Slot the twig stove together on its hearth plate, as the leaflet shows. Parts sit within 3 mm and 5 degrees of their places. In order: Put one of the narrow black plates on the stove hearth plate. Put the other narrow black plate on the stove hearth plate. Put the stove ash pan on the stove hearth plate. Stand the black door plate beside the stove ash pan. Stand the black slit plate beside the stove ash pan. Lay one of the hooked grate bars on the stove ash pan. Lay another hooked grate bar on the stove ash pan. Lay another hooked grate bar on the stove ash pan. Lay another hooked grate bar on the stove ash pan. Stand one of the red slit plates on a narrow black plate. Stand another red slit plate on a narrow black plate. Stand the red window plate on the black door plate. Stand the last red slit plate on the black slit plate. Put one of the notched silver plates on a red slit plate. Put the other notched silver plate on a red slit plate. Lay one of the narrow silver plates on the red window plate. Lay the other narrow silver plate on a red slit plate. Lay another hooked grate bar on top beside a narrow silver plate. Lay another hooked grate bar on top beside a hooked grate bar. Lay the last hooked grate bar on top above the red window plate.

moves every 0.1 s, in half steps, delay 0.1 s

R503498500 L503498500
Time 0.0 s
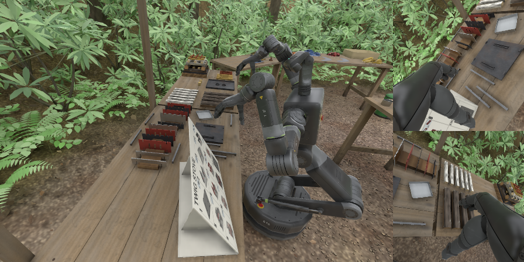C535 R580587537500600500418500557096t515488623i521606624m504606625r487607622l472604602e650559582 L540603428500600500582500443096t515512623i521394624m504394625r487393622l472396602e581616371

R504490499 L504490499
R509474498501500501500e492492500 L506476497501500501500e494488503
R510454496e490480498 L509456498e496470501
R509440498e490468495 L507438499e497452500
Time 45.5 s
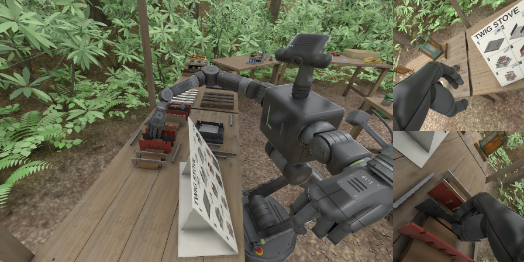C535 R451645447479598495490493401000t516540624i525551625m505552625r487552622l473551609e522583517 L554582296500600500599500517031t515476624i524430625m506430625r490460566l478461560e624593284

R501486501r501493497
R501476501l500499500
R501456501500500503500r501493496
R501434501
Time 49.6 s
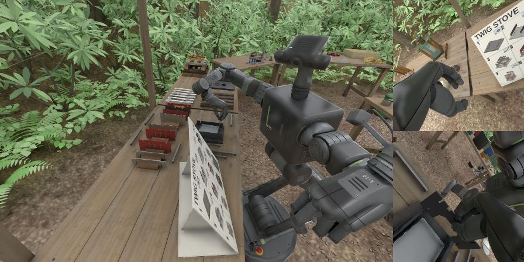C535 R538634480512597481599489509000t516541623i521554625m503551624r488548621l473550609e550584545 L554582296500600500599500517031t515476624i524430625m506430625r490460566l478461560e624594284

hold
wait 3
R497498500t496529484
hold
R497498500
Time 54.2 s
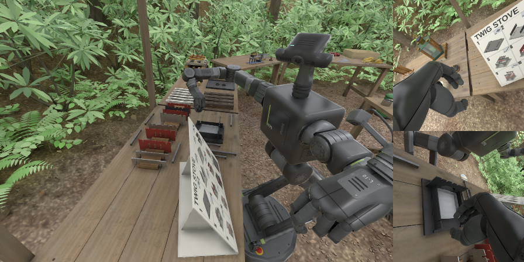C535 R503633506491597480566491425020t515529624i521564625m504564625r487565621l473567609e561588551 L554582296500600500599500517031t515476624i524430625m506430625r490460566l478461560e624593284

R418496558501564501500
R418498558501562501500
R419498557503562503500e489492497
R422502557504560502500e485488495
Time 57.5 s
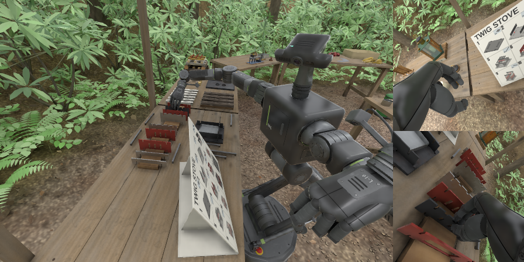C535 R470645531478598497484493402000t515539624i521552625m504552625r487552622l472550609e556590549 L554582296500600500599500517031t515476624i524430625m506430625r490460566l478461560e624593284

R500492500i497482491m501490495r501494497l500499500
R500482500
R501468499i497481491r502493497
R501444499
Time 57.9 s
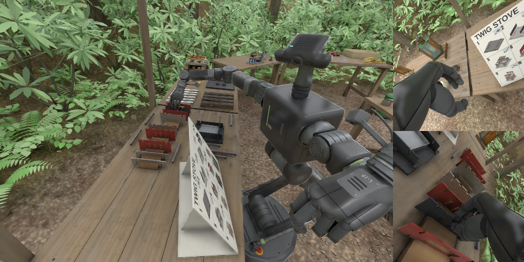C535 R470644531478598497484493402000t516540624i522552625m505552625r487552622l472549609e556589549 L554582297500600500599500517031t515476624i524430625m506430625r490460566l478461560e624593284

R501422499
R499414499
R500424497t502530484i500477489r499500500e497478500
R501454499
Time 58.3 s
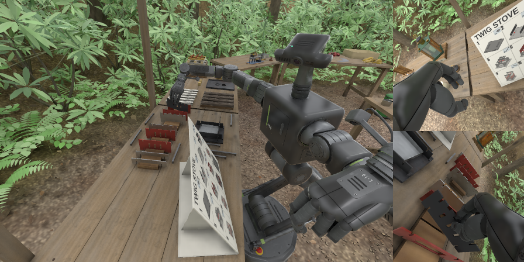C535 R470630531478598497483493402000t518542623i519554626m504551625r488547620l472549609e556586549 L554582297500600500599500517031t515476624i524430625m506430625r490460566l478461560e624593284

R501480499
Rt501530484i499477488r501498499
hold
hold
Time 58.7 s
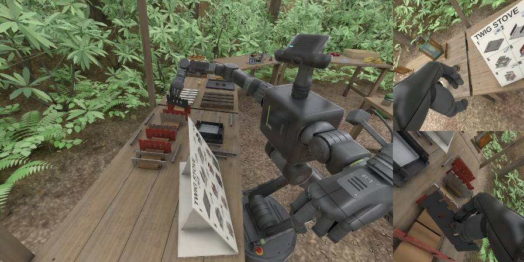C535 R470626531478598497483493402000t517542623i520554626m504551625r487548621l472549609e556585549 L554582296500600500599500517031t515476624i524430625m506430625r490460566l478461560e624593284

R509476489500486500500
R520460477500472500500
R532456461499454501500
R539470454497444500500
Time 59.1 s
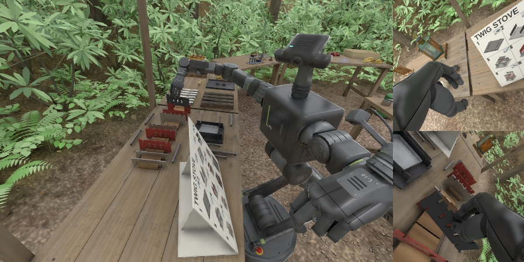C535 R471623529479598495492493401000t517541623i521554626m505551625r488548621l472549609e555584548 L554582297500600500599500517031t515476624i524430625m506430625r490460566l478461560e624593284

R542484448497438500500
R544492447497438500500t500530484i498477489r500499499
R544498447496438498500e478494488
R542500448497438497500e475490485
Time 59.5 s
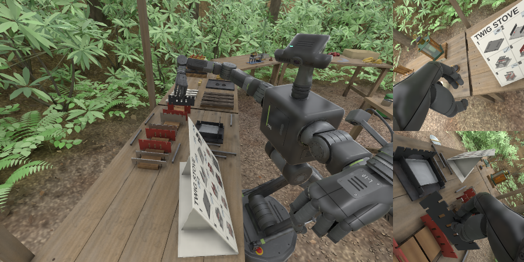C535 R479620519482597486530492405000t517541623i521554626m505551625r488548621l472549609e552584546 L554582296500600500599500517031t515476624i524430625m506430625r490460566l478461560e624593284

R542504445497436497500e473492482
R542506445499436499500e474496483
R542508445497436497500e475496482
R542510448497438497500t499530484i499476488r500499500
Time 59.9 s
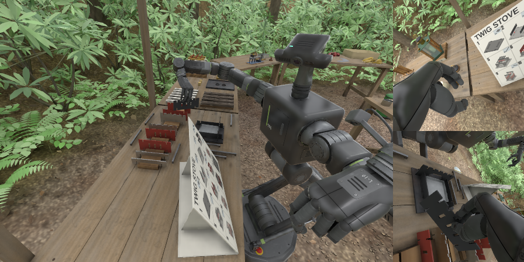C535 R488621509491597478566490426000t517542623i520554626m504551625r488549620l472549609e548582543 L554582296500600500599500517031t515476624i524430625m506430625r490460566l478461560e624593284

R541512447497438497500
R541514447497438497500
R541516444499438496500e469490474
R542518445499438496500e469480472
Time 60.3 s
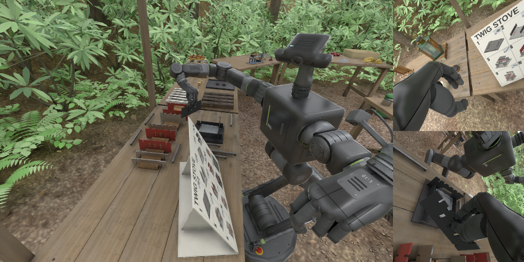C535 R496623498502597475591488460000t516542623i520554626m504551625r488549621l472549609e542582540 L554582296500600500599500517031t515476624i524430625m506430625r490460566l478461560e624593284

R541520447500440497500e470476470
R538524452499444499500e470482470
R529534463499458499500t499529485i499476488r500498499e476496476
R518538478499472499500e484506485
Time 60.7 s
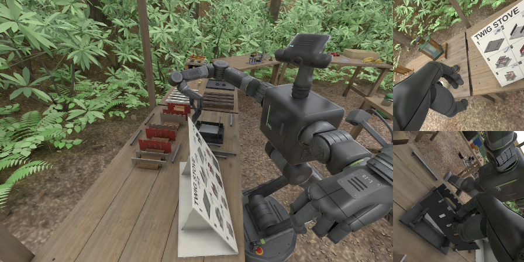C535 R504628488514597478599486498000t516542623i520554626m504551625r488549621l472549609e537579534 L554582296500600500599500517031t515476624i524430625m506430625r490460566l478461560e624593284

R510528491
R504510499500496500500
hold
hold
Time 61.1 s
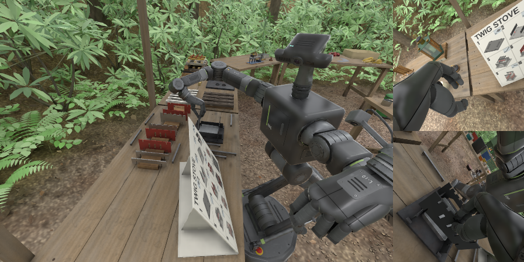C535 R507634485517596480598485511000t516541623i521554626m504551625r487549621l472549609e535580532 L554582296500600500599500517031t515476624i524430625m506430625r490460566l478461560e624593284

hold
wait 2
R500496503
hold
hold
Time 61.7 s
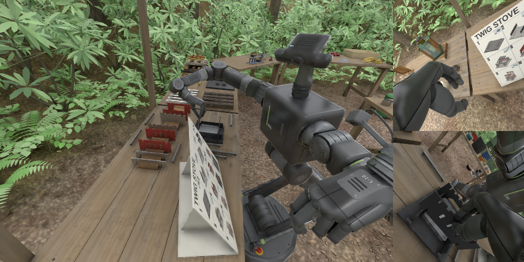C535 R507633485517596480598485511000t516541623i521554626m504551625r487549621l472549609e535580532 L554582296500600500599500517031t515476624i524430625m506430625r490460566l478461560e624593284

hold
R501502501501506499500t498530484
R501506501501512499500
R501508501
R501506501
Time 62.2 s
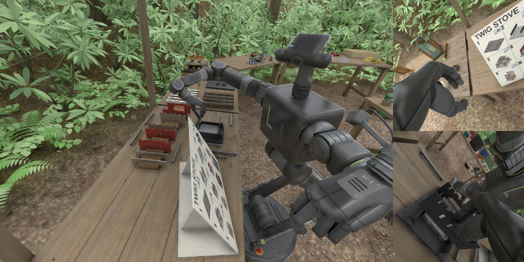C535 R507635485517596480599484505000t516541623i521554626m504551625r487549621l472549609e535580533 L554582296500600500599500517031t515476624i524430625m506430625r490460566l478461560e624593284

R501510501
R501516501
R501522501
R501522501
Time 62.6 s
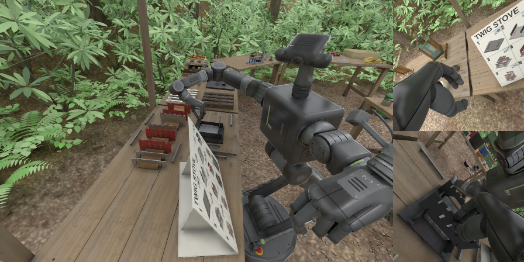C535 R507638485517596479599484506000t516541623i521554626m504551625r487549621l472549609e535582533 L554582296500600500599500517031t515476624i524430625m506430625r490460566l478461560e624593284

R501522501
R501522501
R500522500
R500520500t498529485r501497499
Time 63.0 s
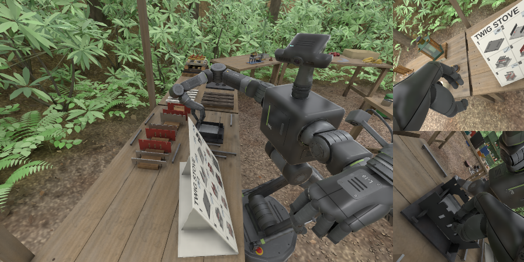C535 R507642485517596480599484506000t516541623i521553626m504551625r487549621l472549609e535583533 L554582296500600500599500517031t515476624i524430625m506430625r490460566l478461560e624593284

R500512500
R501504501
hold
hold
R501500501t498516494i499488495m500495498r500499499
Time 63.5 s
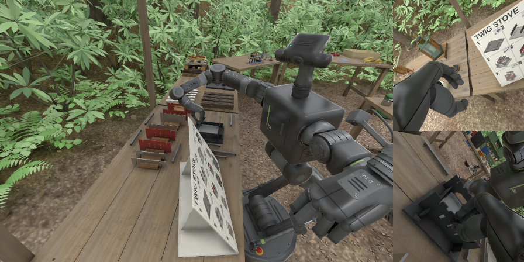C535 R507645485517596479599484506000t516541623i521553626m504551625r488549621l472549609e534584533 L554582296500600500599500517031t515476624i524430625m506430625r490460566l478461560e624593284

Rt501500500i500499500m500499500r500499500e497492497
Rt500499500i500501500m500501500r500501500l500501500
Rt500499500i500502500m500502500r500502500l500502500
Rt499499499i500502499m500503499r500503500l500503500
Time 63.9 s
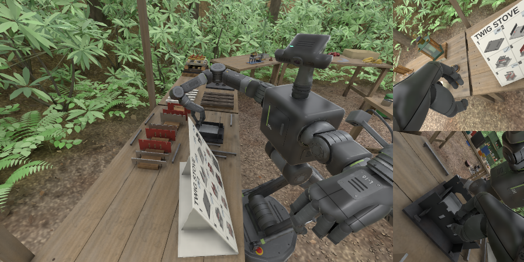C535 R507645485517597480599484506000t516538624i521555626m504552625r487550621l472549609e534583532 L554582296500600500599500517031t515476624i524430625m506430625r490460566l478461560e624594284

Rt499498500i500503500m500503500r500503500l500504500
Rt499493500i500508499m500508500r500511500l500510500
Ri500506500r500508500l500512500
Rt500496500r500508500l500509500
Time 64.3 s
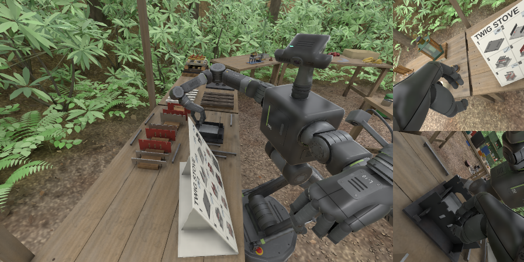C535 R507645485517596480599484506010t515534624i521560625m504558625r487557621l472557609e534583532 L554582296500600500599500517031t515476624i524430625m506430625r490460566l478461560e624593284

Ri501500500l500505500
R499482501t500500501i500499500
R500450500501500501500i500499500
R493426490510502508500
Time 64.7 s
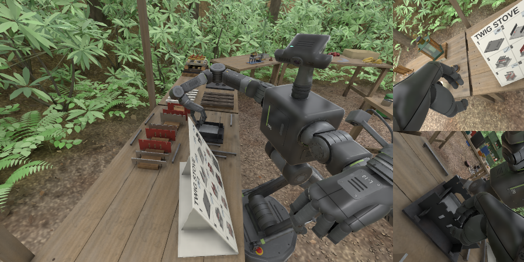C535 R507643485516596480599484506015t515532624i521562625m504561625r487562621l472564609e534583532 L554582296500600500599500517031t515476624i524430625m506430625r490460566l478461560e624593284

R486420472522500518500
R479438462530500524500e479450468
R479464465529500523500
R486486478520500517500
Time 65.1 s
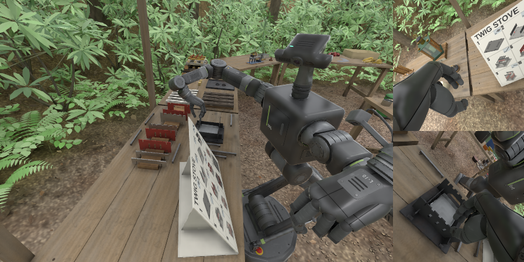C535 R503630481505600494600495504014t515532625i521562626m504561625r487562621l472564609e533577530 L554582296500600500599500517031t515476624i524430625m506430625r490460566l478461560e624593284

R493498490510500508500
hold
hold
hold
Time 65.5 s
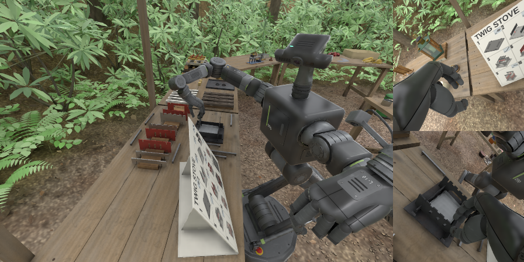C535 R502629479500600500600500503014t515532625i521562626m504561625r487562621l472564609e531573526 L554582296500600500599500517031t515476624i524430625m506430625r490460566l478461560e624593284

hold
Rt500495501i501507502m500503501r500499500
Rt500482502i501521503m500514503r501489493l502495498
Rt500467501i502533501m501530503r502480475l506482487
Rt500464498i502532498m502533501r502478456l507476470
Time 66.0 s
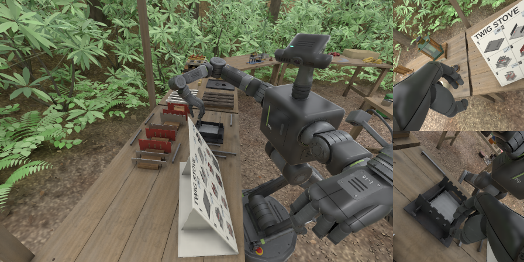C535 R502629479500600500600500504027t515526626i522570628m504566626r488559620l473563609e531573526 L554582296500600500599500517031t515476624i524430625m506430625r490460566l478461560e624593284

Rt500473496i502524495m502530497r502489457l505482461
Ri501512497m501518497r501499473l501493469
Rt500494498r500501491l500500481
Rm500503499r500500498
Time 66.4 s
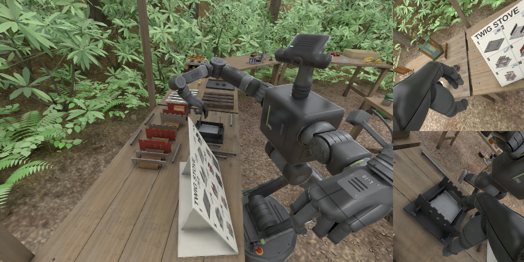C535 R502629479500600500600500504096t515489623i524605624m506605626r490539569l479538566e531573526 L554582296500600500599500517031t515476624i524430625m506430625r490460566l478461560e624593284

Rr500500498l500500496
Rr500501497l500500498
hold
hold
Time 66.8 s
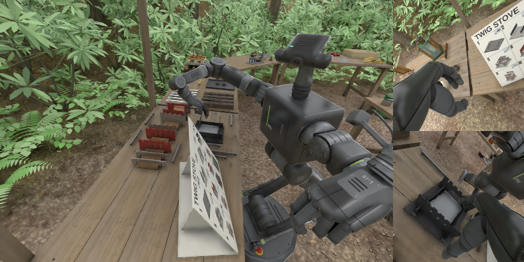C535 R502629479500600500600500504096t515488623i524606624m506606625r490540567l479539560e531573526 L554582296500600500599500517031t515476624i524430625m506430625r490460566l478461560e624593284

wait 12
R484506471500504500500t500509502i500494501m500496500
R466514439501508499500t500514502i500489501m500491500
R447524402500512497500t500516501i500486500m500488500
R438530389500514497500t500512500i500488500m500488500e436512393
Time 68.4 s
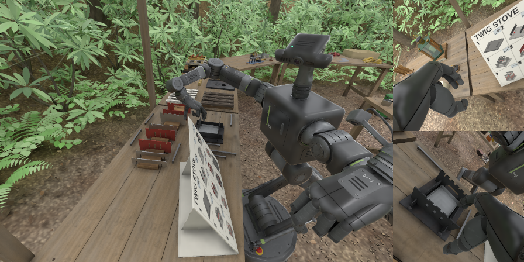C535 R498631471501600501600499500085t515498625i524597626m506600625r490540566l479539560e527574522 L554582296500600500599500517031t515476624i524430625m506430625r490460566l478461560e624593284

R435534381497516497500t500510500i500488500m500488500e441516384
R435536381499516499500t500512500i500487500m500488500e445528374
R438542386499516499500t500514500i500488500m500488500e454542372
R442544394499514499500i500494500m500488500e465546369
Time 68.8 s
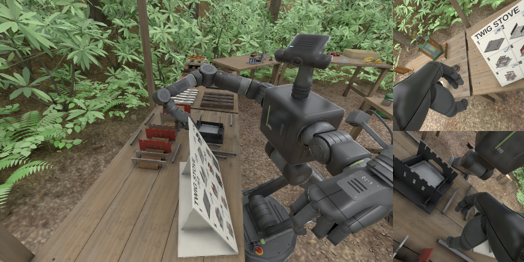C535 R485638448503600500599497490055t515513625i524580625m506585625r490540566l479539560e516577500 L554582296500600500599500517031t515476624i524430625m506430625r490460566l478461560e624594284

R455546417499510499500t500502500i500495500m500490500e480546389
R470542443500508500500t500502500i500496500m500495500e490540417
R484526474i500498500m500499500e498522456
Rt501512498i499495499m500496499r500500498l500500498
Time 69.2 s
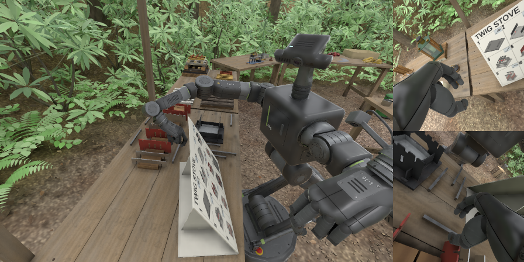C535 R477647433505600500598495483039t515519625i524574625m506574625r490540566l479539560e511586478 L553582296500600500599500517031t515476624i524430625m506430625r490460566l478461560e624593284

Rt500502500i500499500m500499500r500501500l501500500
R501498501t500498500r500500501
Rr500500501l500500501
Rt500497500i500501500
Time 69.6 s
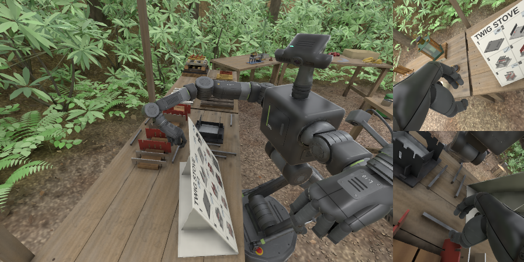C535 R477647433504600500598496483036t515521624i524572625m506573625r490540566l479539560e511587476 L554582296500600500599500517031t515476624i524430625m506430625r490460566l478461560e624593284

R501508501t500505500i500495500m500495500
R501526501497500500500t500505500i500495500
R501542501t500505500m500495500
R501548501t500504500i500495500m500495500
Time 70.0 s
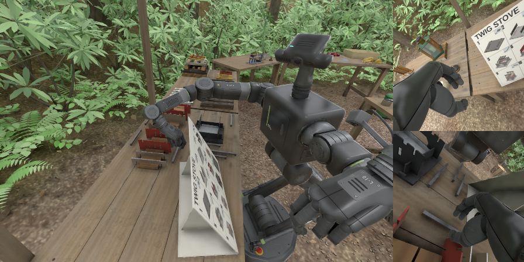C535 R477650432504600499598496483028t515525624i524568625m506568625r490540566l479539560e511588476 L554582296500600500599500517031t515476624i524430625m506430625r490460566l478461560e624593284

R501538501t500504500i500495500m500495500
R501528501t500504500i500495500m500495500
R501516501t499504500i500495500m500495500
Rt499504500i500495500m500495500
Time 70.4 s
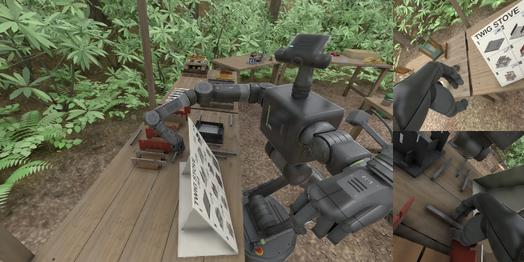C535 R477658432504600499598495483018t516529624i524562625m506563625r490540566l479539560e511593475 L554582296500600500599500517031t515476624i524430625m506430625r490460566l478461560e624593284

Rt499504500i500495500m500495500
Rt499505500i500495500m500495500
Rt499505500i500495500m500495500
Rt499505500i500494500m500495500
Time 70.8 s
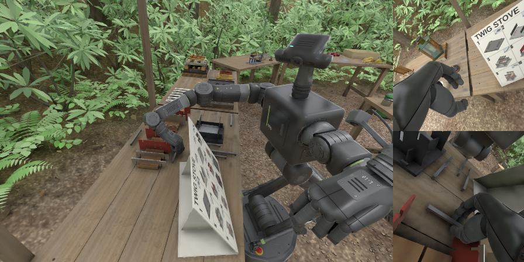C535 R477658432504600499598495483007t516534625i524557626m506557625r490540566l479539560e511594475 L554582296500600500599500517031t515476624i524430625m506430625r490460566l478461560e624593284

Rt499501500m500499500
Rt501514495i498494497m500494497r500500498l500500499
Rt503528488i497488494m499489493r500500497l501500497
Rt504532485i496487493m499486492
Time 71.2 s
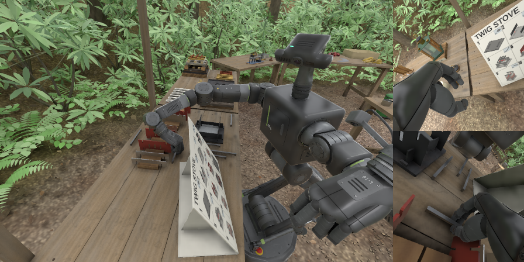C535 R477658432504600499598495483003t516536625i524554626m506555625r490540565l478539559e511594474 L554582296500600500599500517031t515476624i524430625m506430625r490460566l478461560e624593284

R501496501t503525489i497488495m499489494r500500497l501501497
R503494503r500500497l501500497
R503486503i498487494r500500497l500500498
R503474503t502523490r500500497l500500498
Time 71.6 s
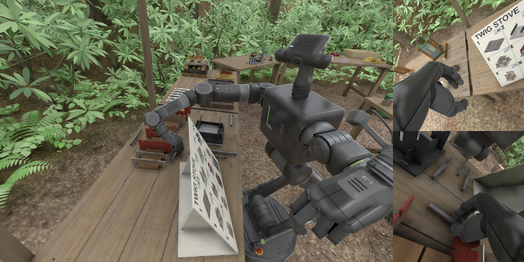C535 R477658432504600499598495483002t516538624i523555626m506554625r490540561l479539555e511594475 L554582296500600500599500517031t515476624i524430625m506430625r490460566l478461560e624593284

R501456501
R501436501r500501497l500501498e501460504
R501438501t502527488i497485494m500488493l500501498
R501460501t503530485i497484493m499486492
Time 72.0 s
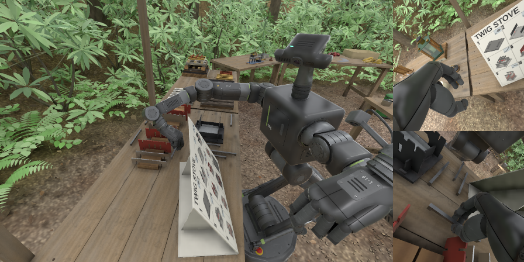C535 R477649432504600499598496483002t516537624i523555625m506554625r491540558l479540553e511590476 L554582296500600500599500517031t515476624i524430625m506430625r490460566l478461560e624593284

R503488503t504533483i496482492m499484491r499501499l500501499
Rr499501499l500501499
Ri498481491m503486492
R504492504500502500500t501531484i503478490m502489494r500501499
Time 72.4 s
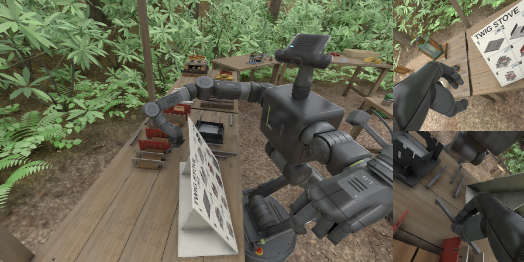C535 R477646432504600499598495483000t519539623i516557626m503550623r490541557l478541551e511587476 L553582296500600500599500517031t515476624i524430625m506430625r490460566l478461560e624593284

R515470519500512500500
R528446537500524500500t495531484i496479490m499488493r500502499
R551434565501542501500
R568438584501556499500e548448667
